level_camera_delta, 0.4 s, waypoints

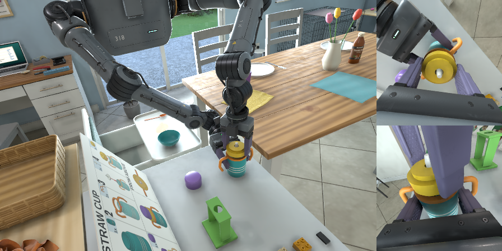R 110 595 628, 37 29 -88, -92 0 -39, 70. L 110 538 630, 0 100 0, 83 0 -56, 67. Camera 651, -6 56 82, 99 10 0

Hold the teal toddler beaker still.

R500500500500500500490 L500501500500597500490
